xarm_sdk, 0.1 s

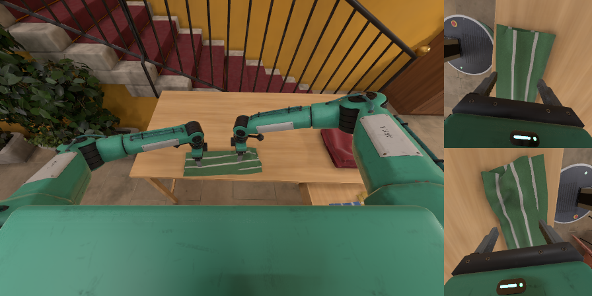R 541 -87 915, -1 0 -100, -100 -6 1, 90. L 509 115 914, -1 -1 -100, 100 0 -1, 90. Base. Head 0 57. Camera 125 0 1606, 54 0 -84, 0 -100 0
right.set_servo_cartesian([541.1, -87.0, 915.4, 179.5, 0.0, -86.5])
right.set_gripper_position(697)
left.set_servo_cartesian([509.5, 115.4, 913.7, -179.4, 0.5, 90.0])
left.set_gripper_position(693)
base.move(0.0, 0.0, 0.0)
head.move(0.1, 57.4)

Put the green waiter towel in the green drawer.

right.set_servo_cartesian([540.4, -86.5, 915.9, 179.2, -0.1, -86.5])
left.set_servo_cartesian([509.7, 114.2, 915.0, -179.1, 0.4, 90.0])
base.move(-0.1, -0.1, 0.0)
head.move(0.1, 57.3)
